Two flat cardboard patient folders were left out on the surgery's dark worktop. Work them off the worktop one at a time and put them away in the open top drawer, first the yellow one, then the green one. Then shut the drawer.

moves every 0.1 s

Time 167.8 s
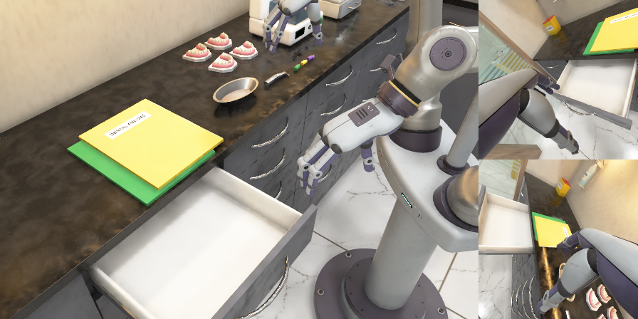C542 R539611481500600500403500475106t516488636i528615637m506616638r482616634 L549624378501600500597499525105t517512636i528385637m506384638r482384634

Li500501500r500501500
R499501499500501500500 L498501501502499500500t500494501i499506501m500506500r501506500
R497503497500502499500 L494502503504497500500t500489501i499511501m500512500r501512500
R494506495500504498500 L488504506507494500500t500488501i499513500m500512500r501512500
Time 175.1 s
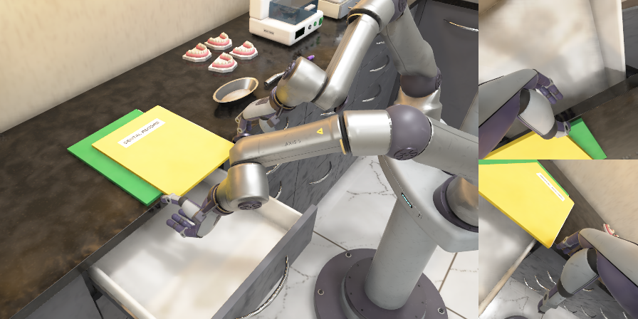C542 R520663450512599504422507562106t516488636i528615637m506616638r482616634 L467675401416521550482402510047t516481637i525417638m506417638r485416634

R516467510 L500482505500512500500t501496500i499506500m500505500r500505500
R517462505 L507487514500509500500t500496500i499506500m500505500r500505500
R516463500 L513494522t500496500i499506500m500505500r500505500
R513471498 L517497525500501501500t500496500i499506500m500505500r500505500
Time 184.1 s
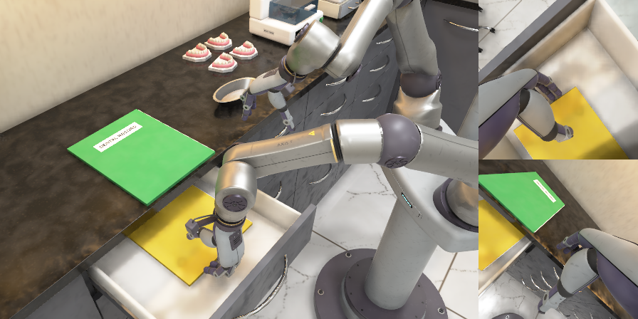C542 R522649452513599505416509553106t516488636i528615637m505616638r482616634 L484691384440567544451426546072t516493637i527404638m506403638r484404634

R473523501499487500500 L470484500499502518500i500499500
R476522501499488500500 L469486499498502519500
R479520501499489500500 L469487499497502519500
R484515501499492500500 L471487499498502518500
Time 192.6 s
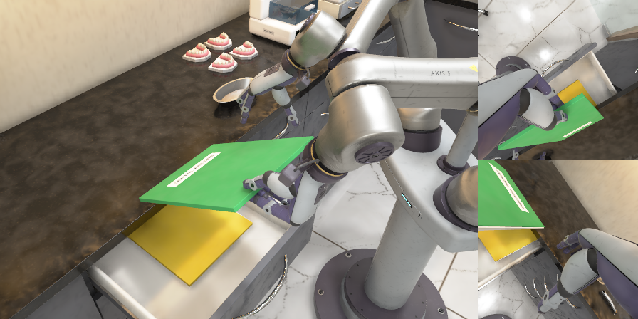C542 R524644449513599506406511532106t516487636i528615637m506615638r482616634 L512623366431542558465410525002t517463637i523445638m506443637r488443633

L505497494
L502499498t506457477
hold
hold
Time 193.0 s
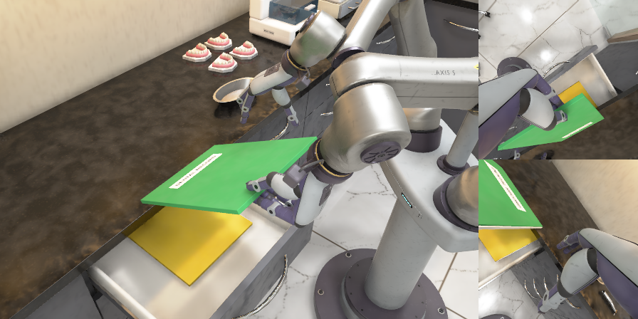C542 R524644449513599506406511532106t516487636i528615637m505615638r482616634 L514623364431543558465410525002t517463637i523445638m505443637r488443633

hold
L500508499500500499500
L500517498499499498500
L500528498
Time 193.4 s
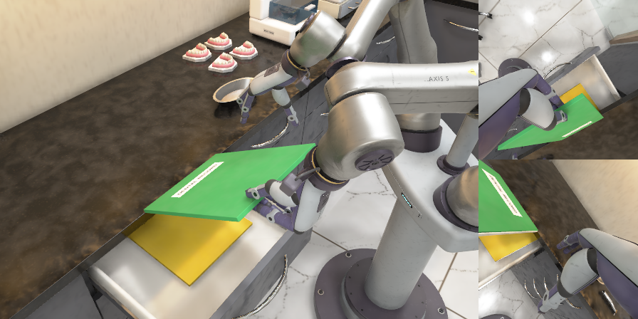C542 R524644449513599506406511532106t516487636i528615637m506615638r482616634 L514628364431545557463411526002t517463637i523445638m505443637r488443633

L500536499499499499500t506457478m500507497
L496545503
L490549508500500501500
L481545515501500502500
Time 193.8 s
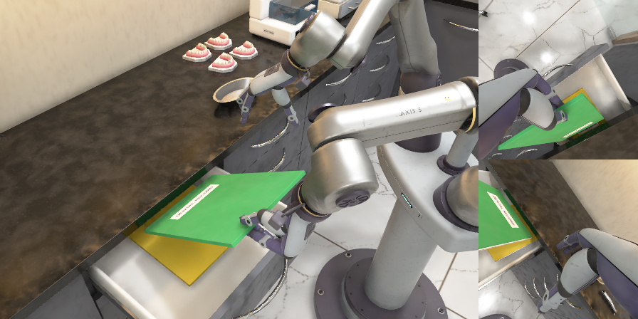C542 R524644448513599506406511532106t516487636i528615637m505615638r482616634 L510648366431546556463411527003t517463637i523445638m505443637r488443633

L473538522502500502500
L469536525502500502500
L470535524502500502500
L474532521
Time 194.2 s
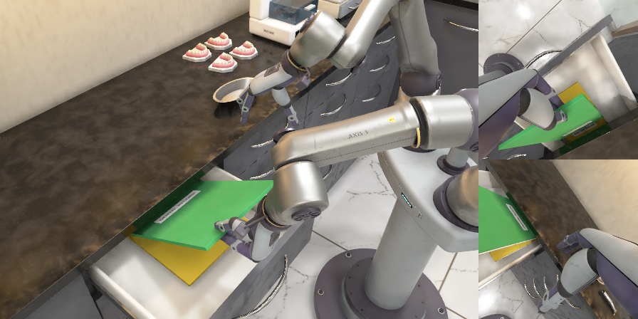C542 R524644448513599506406511532106t516487636i528615637m505615638r482616634 L497664376430543557465410525003t517463637i523445638m505443637r488443633

L479530517500500501500
L483531514499500501500
L486531511498500500500
L490533508496500497500
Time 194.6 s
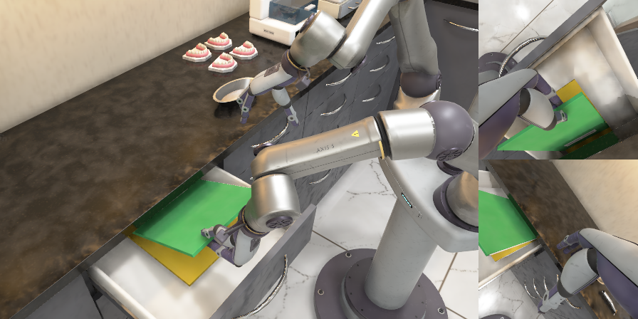C542 R524644449513599506406511532106t516487636i528615637m505615638r482616634 L490678382431545556464411528002t517463637i523444638m506443637r488443634

L494533505495500494500
L497531503495500494500
L498528502495500494500r500507497
L499525501495500494500
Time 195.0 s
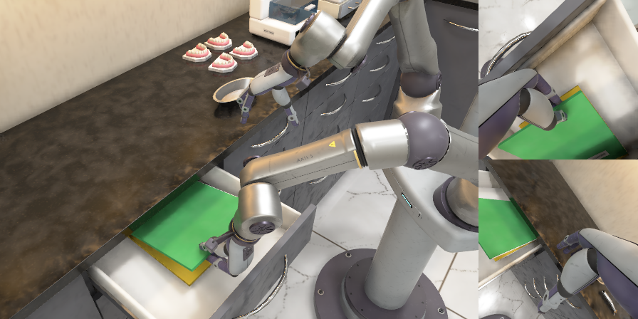C542 R524644448513599506406511532106t516487636i528615637m506615638r482616634 L489689383434553553458415533003t517462637i523442639m506442638r488441634

L500524501495500494500
L501521501496500495500i497530485r501509496
L501517501496500495500
L500510500
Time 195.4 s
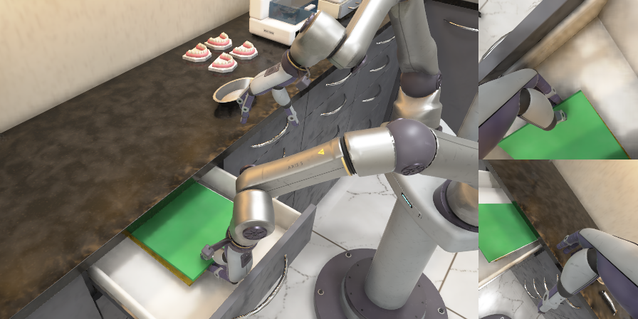C542 R524644448513599506406511532106t516487636i528615637m506615638r482616634 L489698383437559551454419537005t517462637i523438640m506441639r487440635

Lt506459479i497534483m500510494r501511495
hold
hold
L501500501496500494500t503478492i499518493m500505497r500506497
L501500501494500492500t500499500i500499500m500500501r500499500
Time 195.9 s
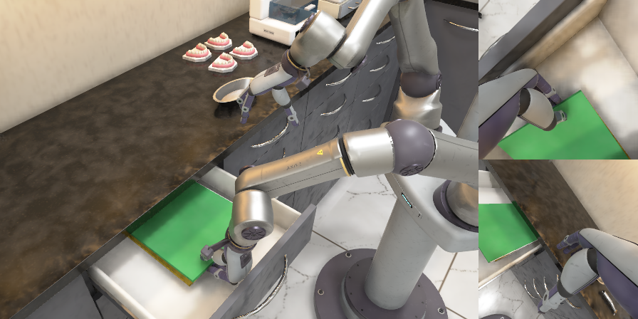C542 R524644449513599506406511532106t516487636i528615637m505615638r482616634 L489699383438561550453420538006t517462636i523438640m505441639r487439636

L502500500493500492500t500501500m500499500
L502499499494500492500t500502500i500500499m500499499r500500499
L502498499496500494500t500501500i500500499m500499499r500500499
L502499498497500495500t500501500i500499500m500498499r500499499
